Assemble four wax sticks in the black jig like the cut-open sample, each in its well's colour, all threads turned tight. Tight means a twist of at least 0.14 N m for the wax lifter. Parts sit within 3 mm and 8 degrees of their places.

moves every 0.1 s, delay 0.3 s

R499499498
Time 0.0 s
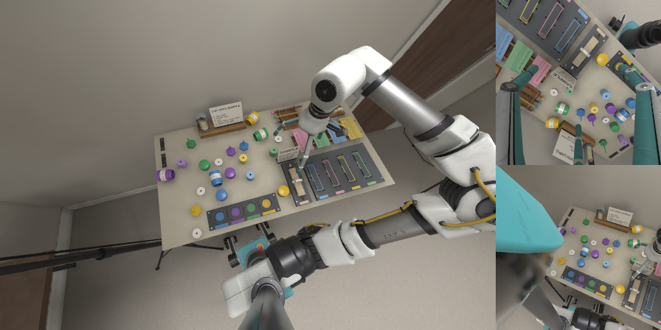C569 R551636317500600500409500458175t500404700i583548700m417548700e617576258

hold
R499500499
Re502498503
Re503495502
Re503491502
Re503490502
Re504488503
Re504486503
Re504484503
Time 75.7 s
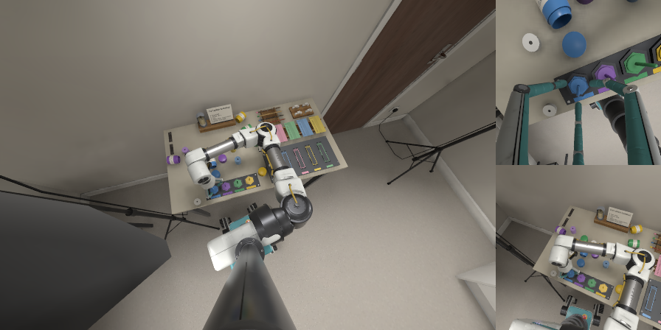C569 R455731302499600503583503444053t500466699i528516700m471517700e527669352

R545485560500475499500
R546489561500474499500
R546491562500474499500
R545491562500474499500
R546492562500474499500
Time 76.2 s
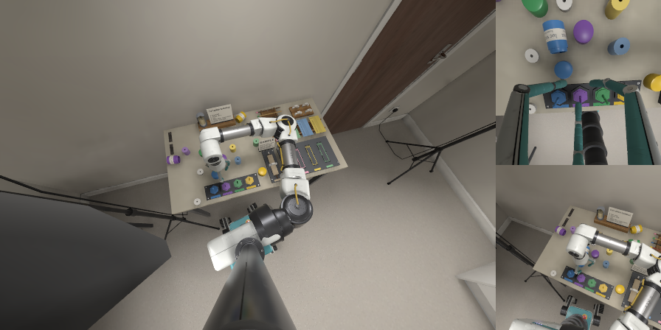C569 R470722324499600502597502475053t500466699i528516700m471517700e553662354

R546493562500474499500
R546493562500474499500
R546493562501474499500
R546493562501474499500
R546494562501474499500
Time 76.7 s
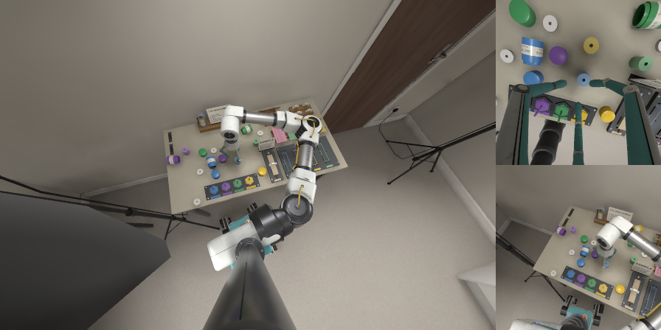C569 R489719350499600501599501511053t500466699i528516700m471517700e577659350

R546494562500474499500
R546496562500474500500
R544506559500474500500
R542519556501474500500e513501493
R539534551501474499500
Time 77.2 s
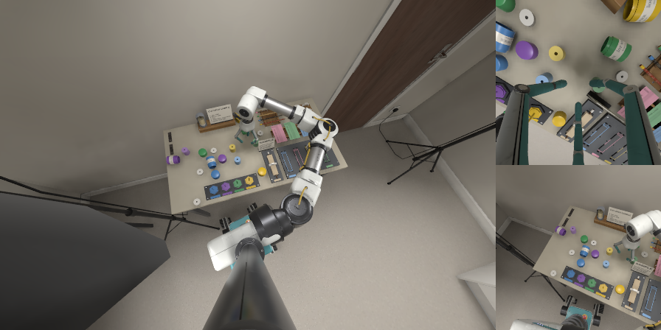C569 R507717376500600500589500546053t500466699i528516700m471517700e589656344

R536544547501474499500
R529547537501477499500
R520544527501481500500
R512536515501488500500
R505527507
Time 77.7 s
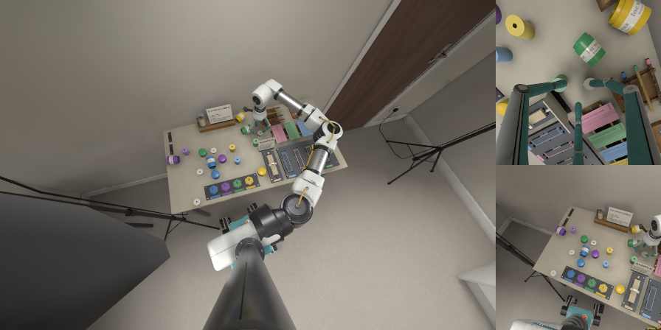C569 R521728396500600500570500572053t500466699i528516700m471517700e593658342

R502518502
R500512499
R499507498
hold
hold
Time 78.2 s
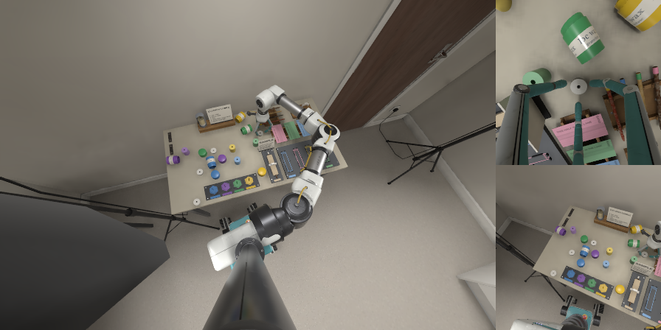C569 R525742401500600500559500580053t500466699i528516700m471517700e592662342

hold
R500500500
R500502501
R500507500
R500512499
R500512499
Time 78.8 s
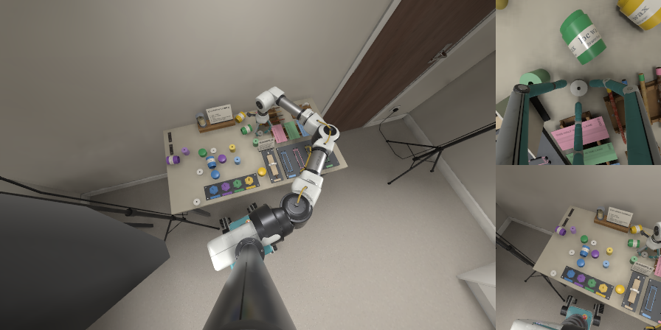C569 R525743402500600500559500580053t500466699i528516700m471517700e592663342

R499509499
R499505499
R499503499
hold
hold
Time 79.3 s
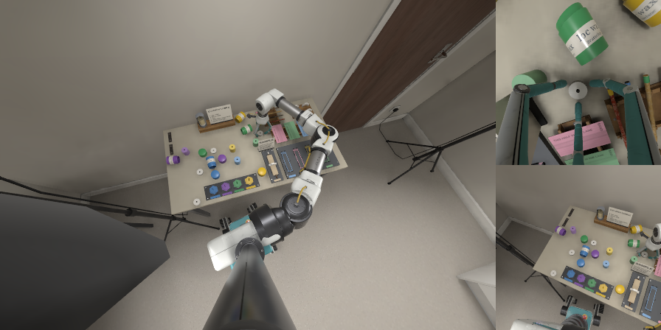C569 R525748402500600500559500580053t500466699i528516700m471517700e591665342

hold
Rt500503500i497499500m503498500
Rt500505500i495498500m505497500
Rt500505500
Rt500505500i496497500m505497500
Rt500505500i496497500m505497500
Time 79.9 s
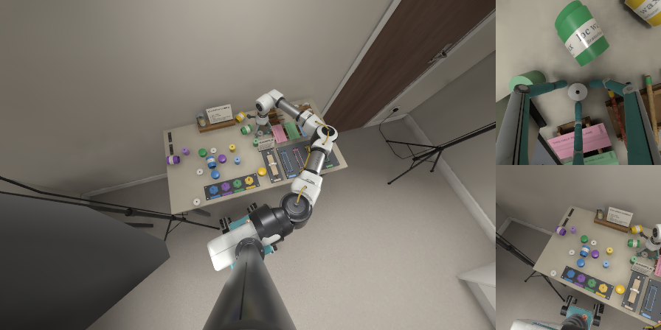C569 R525748402500600500559500580051t500468699i527516700m472516700e591665342

Rt500505500i496497500m505497500
Rt500505500i496498500m505497500
Rt500501500i499499500m502499500
Rt500505499i493496498m507496498
Rt500509497i487493496m513492496
R499498498t500512496i484491494m516491494
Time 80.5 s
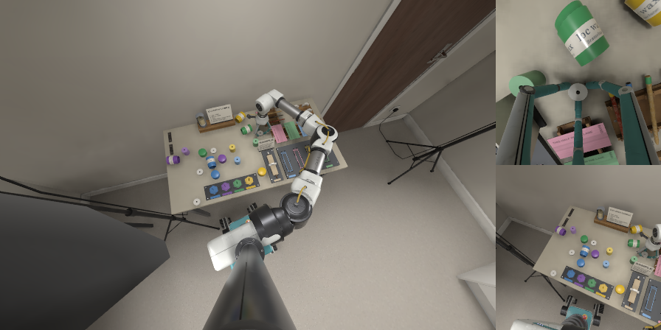C569 R525748402500600500559500580036t500476700i521512700m478513700e591665342

R499491498i485492495
R500482498500499500500t500510497
R499468497500494500500m515491495
R498456493500488500500
R496446481500478500500
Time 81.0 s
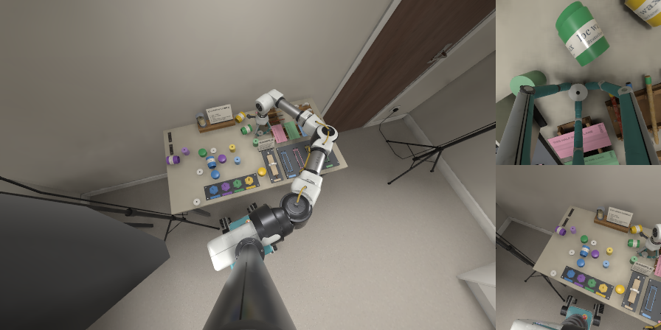C569 R525747402500600500559500581033t500477699i519511699m479512699e591664342

R493440468500469500500
R490440456500463500500
R488444448500461500500
R486459440499460499500e516486491
R485476432499460499500e515491491
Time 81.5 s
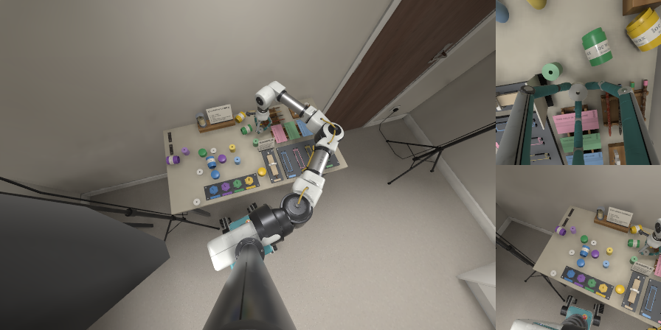C569 R523726394500600501531500595033t500477699i519511699m479512699e595658340

R484490426499460499500e514496491
R483496424499460500500
R483501423499460500500
R482503423499460500500
R483505423499461500500
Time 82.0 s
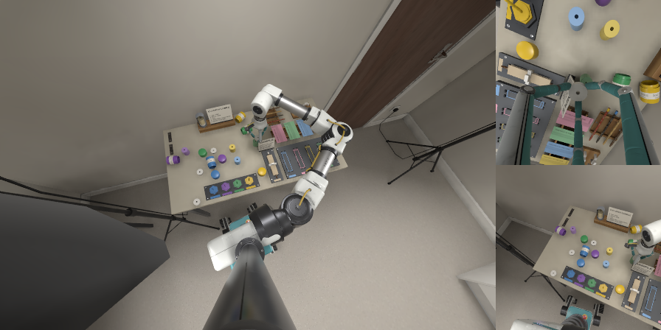C569 R518716367500600501476499597033t500477699i519511699m479512699e601654337

R483506423499460500500
R483509423499460500500
R483511425499461499500e483505512
R485512435499466499500
R488513447499472500500
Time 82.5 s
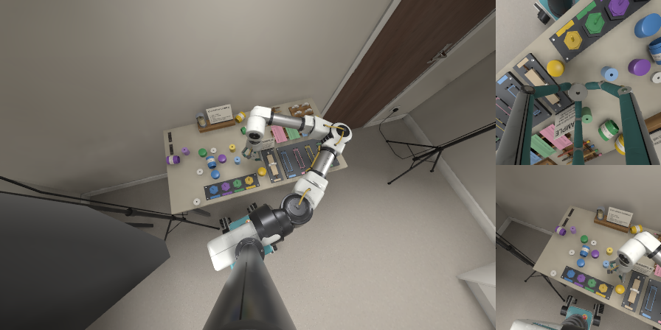C569 R511719337500600501427499569033t500477699i519511699m479512699e598656339

R492514463499479500500
R495513475499485500500
R497511486499491500500
R498509493
hold
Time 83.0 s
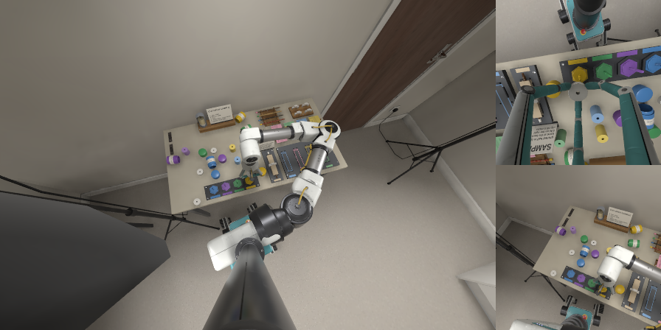C569 R507724318500600500407500538033t500477699i519511699m479512699e591658344

hold
R500500499
hold
hold
R499500498
R499501497
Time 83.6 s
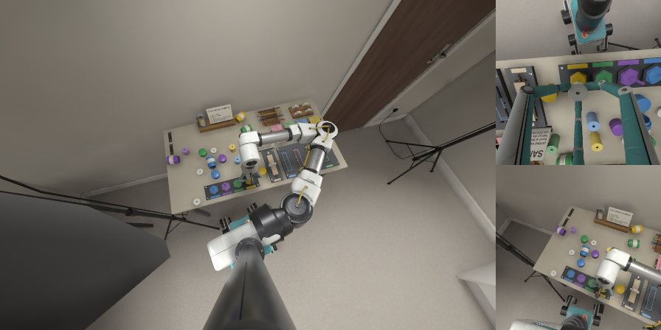C569 R506727315500600499405500532033t500477699i519511699m479512699e589660344

R499503497
R499504497
R499506498
R499506498
R499506498
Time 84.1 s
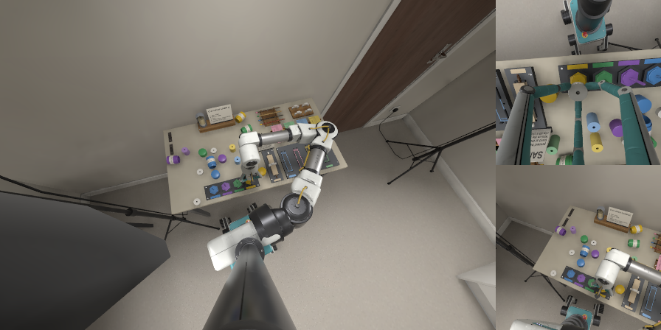C569 R506728315500600499405500533033t500477699i519511699m479512699e589661344

R499506498
R499506499i485493496m516491495
R500506499
R500506499
R500506498
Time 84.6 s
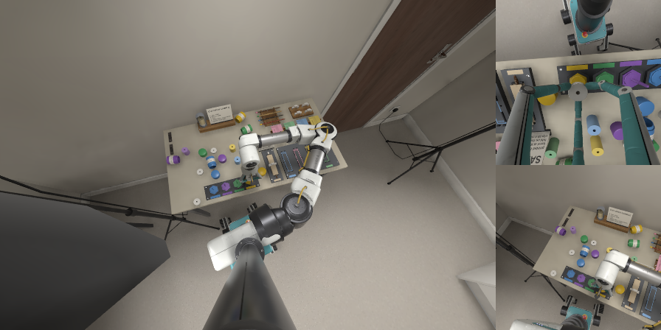C569 R506731315500600499405500533033t500477699i519511699m479512699e589662344

R499506498
R499506499
R499506499
R499506499
R500506498
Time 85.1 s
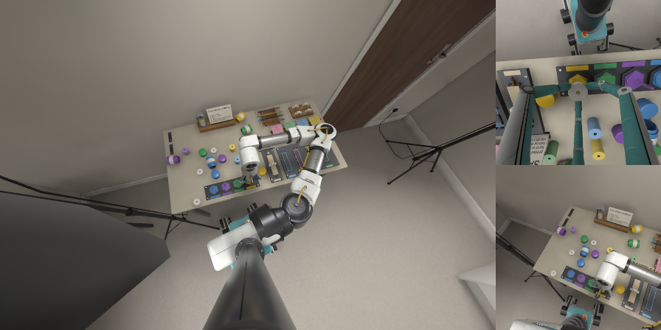C569 R506733315500600499405500533033t500477699i519512699m479512699e590663344

R500506498
R500506498
R499506499
R499507499
R499507499
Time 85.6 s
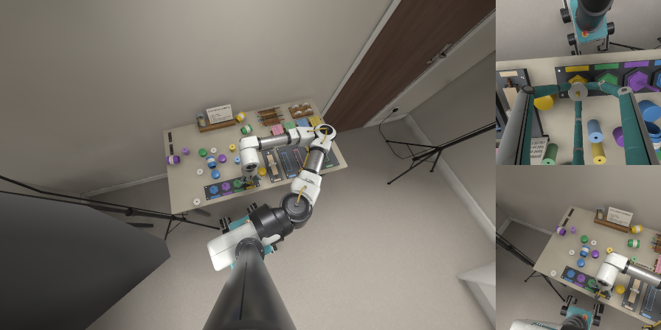C569 R506736315500600499405500533033t500477699i519512699m479512699e590665343

R500506498
R500506498
R499504499501500500500
R499503499
hold
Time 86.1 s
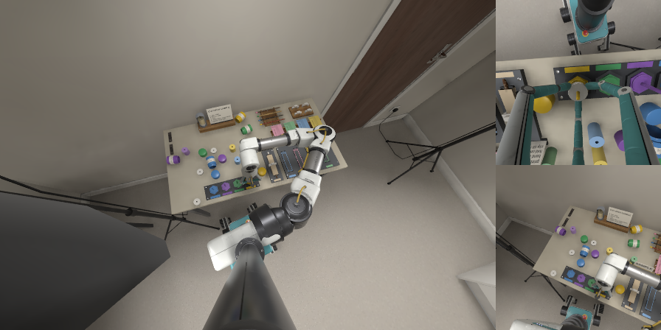C569 R506740315500600499405500533033t500477699i519512699m479512699e590666343

hold
hold
R499501499500525500500
R499501499500549500500t499509498i485493495
R498501499500569500500e504505497
R498501499500576500500
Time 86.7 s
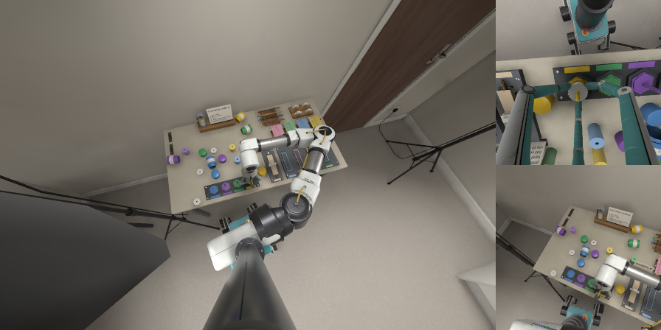C569 R506740315500600500405500532033t500477699i519512699m479512699e590667343

R498501499500579500500
R499501499500580500500
R499501499500581500500
R499501500500581500500
R499501500500581500500e505506496
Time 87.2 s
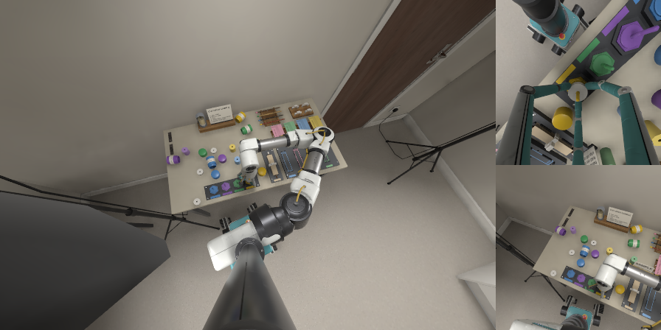C569 R506740315500600500472500596033t500477699i519511699m479512699e590670343

R499501500500581500500
R500501499500580500500
R500501499500580500500
R500501499500580500500
R500501499500581500500
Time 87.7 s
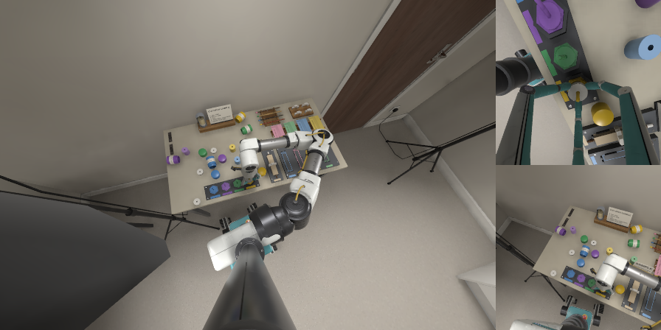C569 R506741316500600500566500575033t500477699i519511699m479512699e590672342

R500501499500581500500e505508494
R500501499500581500500
R500501499500581500500
R500501498500581500500
R500501498500580499500e504507495
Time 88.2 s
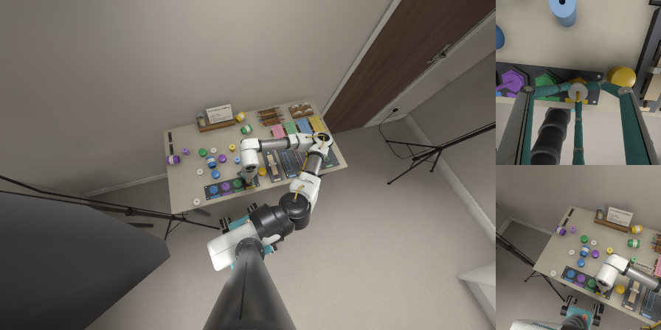C569 R506741316500600500593500463033t500477699i519511699m479512699e591677340

R500501498500580499500
R500501498500579499500
R500501498501574500500
R500501498501553500500
R499501499500530500500
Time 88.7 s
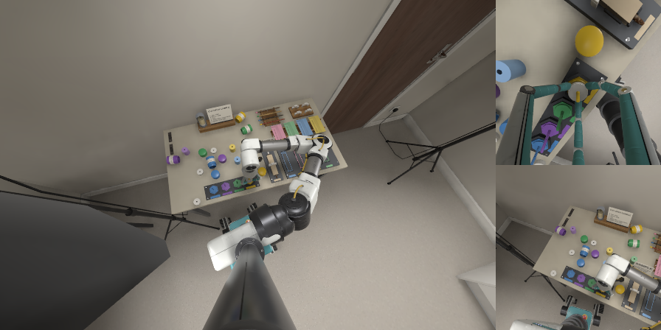C569 R507741316500600499508499400033t500477699i519511699m479512699e591681339

hold
hold
hold
Ri485495495
R499499499500500500500
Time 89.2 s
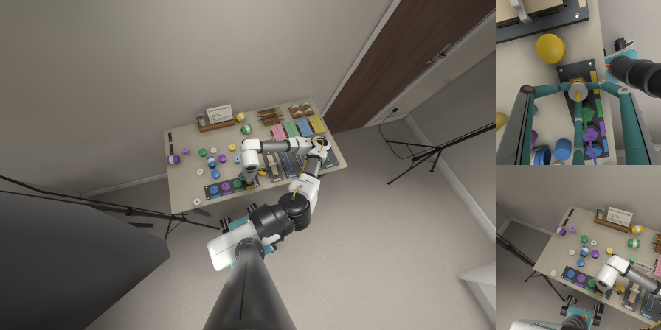C569 R507741316500600500453499412033t500477699i519511699m479512699e591683338

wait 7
Rt500506499i489496497m511493496
Rt500502499i497499499m503498499
Rt500499500i501500500m499500500
Rt500499500i501501500m499501500
Rt500498500i501501500m498501500
Rt500497500i502501500m498501500
Rt500497500i503502500m497501500
Ri502501500m498501500
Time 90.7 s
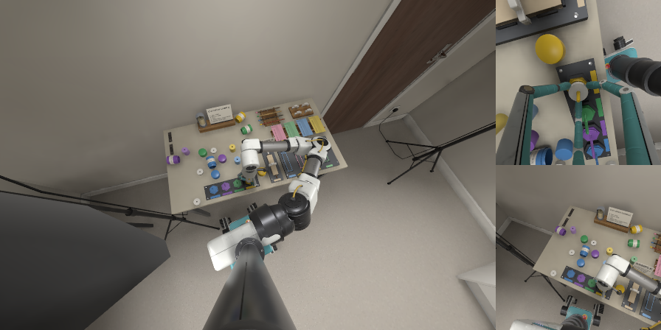C569 R506741316499600499452499412038t500475699i522513699m477514699e591683338

R500499498500495500500t500498500i502501500
R499500498501475499500
R498501499501453500500
R498500499501437500500
R499500499500430500500
R500499499500427500500
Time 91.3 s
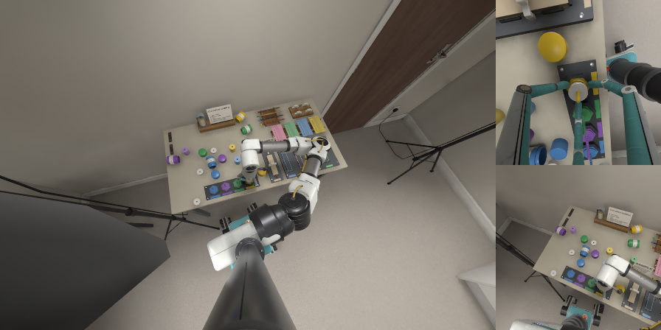C569 R506741315500600500473500404045t500471699i525515699m475515699e590682338

R499499499500426500500
R499499499500426500500e504487502
R499499498500426500500
R500499498500425500500
R499499498500425500500
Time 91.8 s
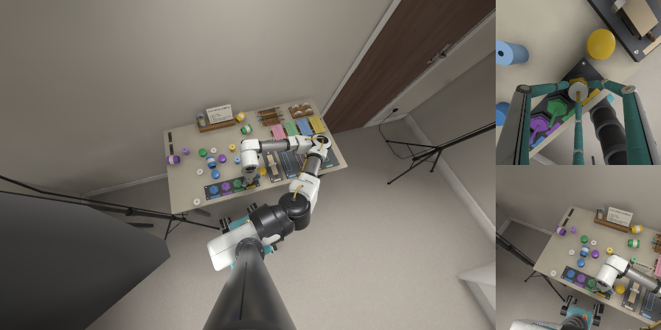C569 R506742316500600500567500425045t500471699i525515699m475515699e590679339

R499499499500425500500t500499500
R499499499500426500500
R499499499500426500500e506488501
R500499499500426500500
R500499498500425500500
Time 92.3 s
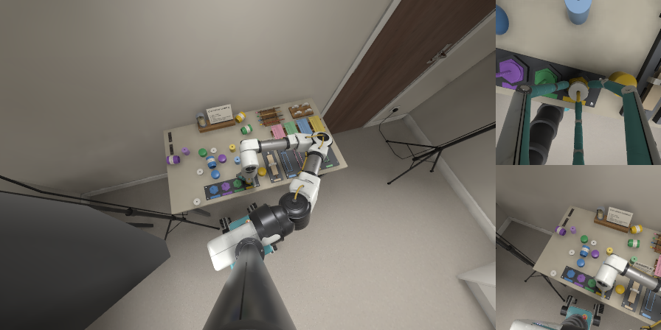C569 R506742315500600500599500510045t500471699i525515699m475515699e590676340

R500499498500425500500
R499499499500426500500
R499499499500426500500
R499499499500426500500
R500499499500425500500e505489500
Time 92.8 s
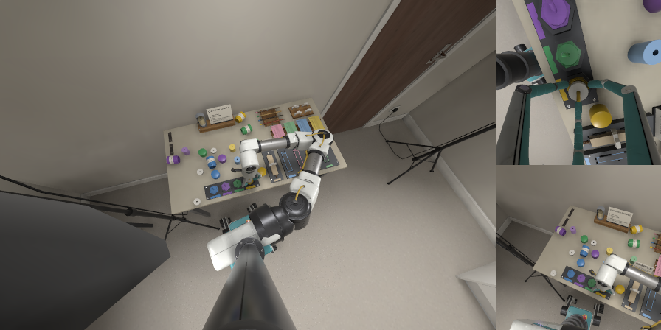C569 R506742316500600500532500595045t500470699i525515699m475515699e590672342

R500499498500425500500
R499498498500431500500
R499498499500451500500
R499499499
hold
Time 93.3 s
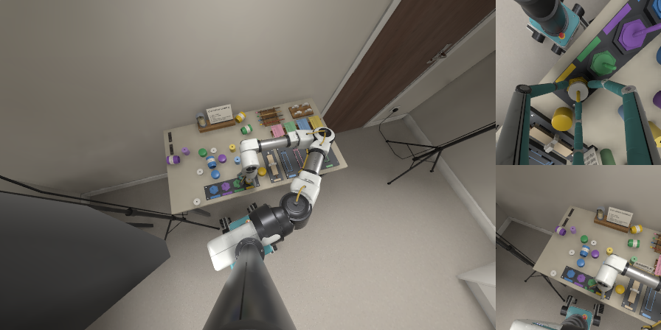C569 R506741315500600500435500576045t500470699i525515699m475515699e590668342

hold
hold
Rm500499500
Rt500504500i496498500m504497500
hold
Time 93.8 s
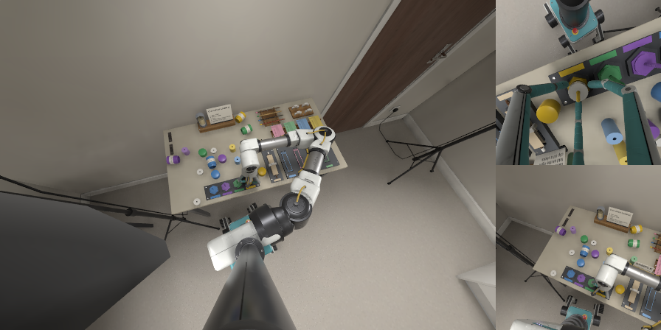C569 R506741315499600500419500559045t500470699i525515699m475515699e590668343

Ri496498500m504498500
Rt500504500i496498500m504498500
Ri496498500m504498500
Rt500499501i501500500m501500500
Rt500503499i495497498m506497498
Rt500508498i489493496m511493496
Rt500510497i487492496m513492496
hold
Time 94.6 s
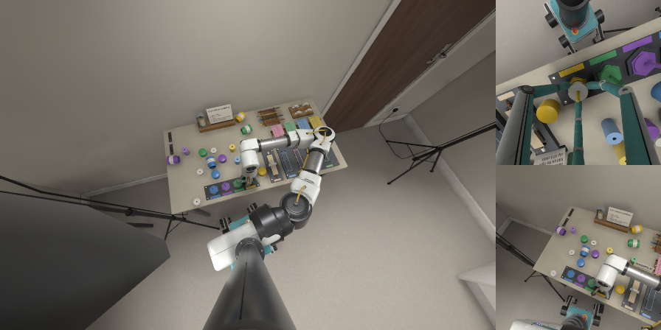C569 R506741316499600500419500559037t500475700i522513700m479512700e590668343

R500499498500515499500
R500499498500539499500m512492496
R500499498500561500500i487493497m513491496
R500499498500573500500i487493496e506506495
R500499498500577500500t500510498
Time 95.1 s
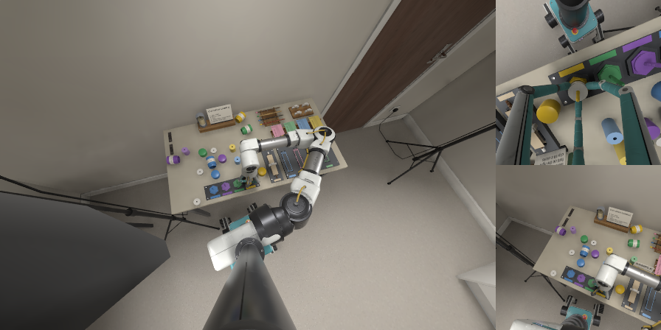C569 R506741316500600500421500562033t500476699i520512699m481512699e590668343

R499499498500579500500t500510497i486492495
R499500498500580500500m513490495
R499500498500580500500e505505496
R499499498500580500500
R499499498500580500500
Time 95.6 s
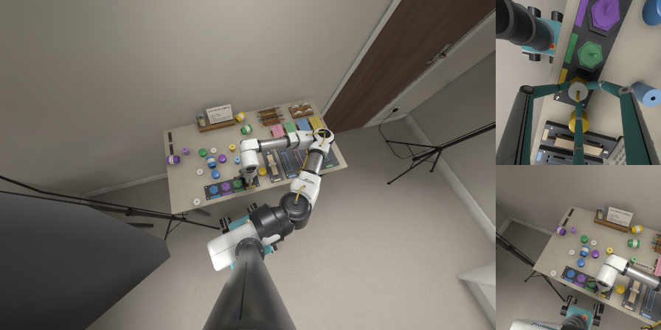C569 R506742315500600500515500599033t500476699i520512699m481512699e590672341

R499499499500580500500
R499499499500580500500
R499499499500580500500
R499499499501580500500
R499499499501580500500e503508495
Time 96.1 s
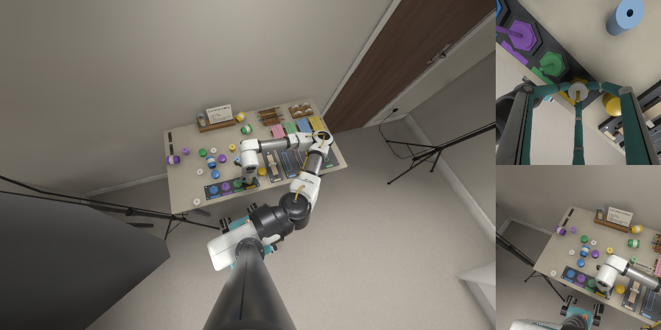C569 R506742315500600500592500540033t500476699i520512699m481512699e591674341

R499500499500580499500
R499500499500580500500
R499500499500580500500
R499499499501580500500e504507495
R499499499500580499500
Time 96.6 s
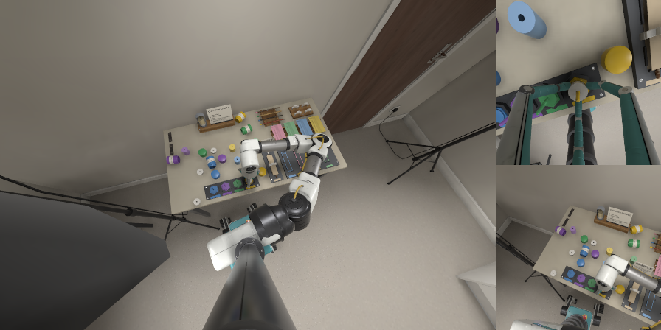C569 R506742315500600500576500435033t500476699i520512699m481512699e590679339

R499499499500577499500
R500499499500573500500
R500500499501557500500
R500499499501535500500
hold
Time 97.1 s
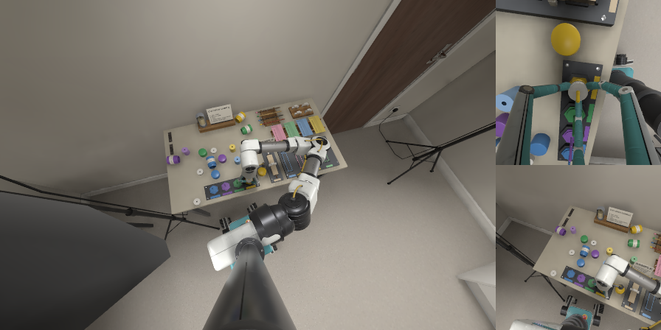C569 R506742315500600499466500406033t500476699i520512699m481512699e590684337

hold
hold
Rm513489495
Rt500507498i490494497m509492497
Rt500502499i497498499m503498499
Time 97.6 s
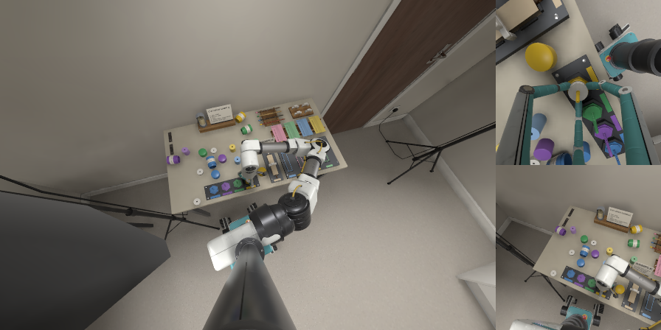C569 R506742316500600500431500427033t500476699i520512699m481512699e591685337

Rt500499500i501500500m500501500
Rt500499500i501501500m499501500
Rt500498500i501501500m498500500
Rt500497500i502501500m498500500
Ri502501500m498501500
Rt500499500
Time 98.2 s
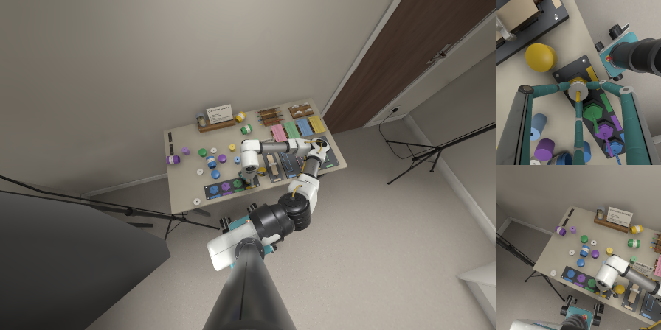C569 R506742316500600500431500427037t500475699i522513699m479513699e591685337

R499499498500494500500i501501500m498501500
R499499498500474500500t500499500i501500500m498501500
R499499499500451500500t500499501i502500500m498500500
R499499499500434500500e505486503
R499499499500426500500m499500500
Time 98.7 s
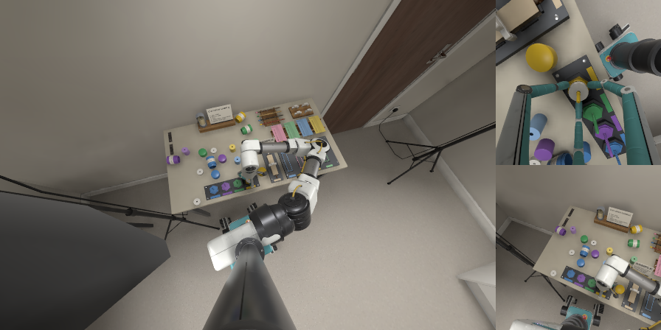C569 R506742316500600500432500426042t500472699i524514699m477514699e591685337

R500499499500424500500t500499500
R500499498500423500500
R500499498500423500500
R499499498500423500500
R499499499500423500500e504488502
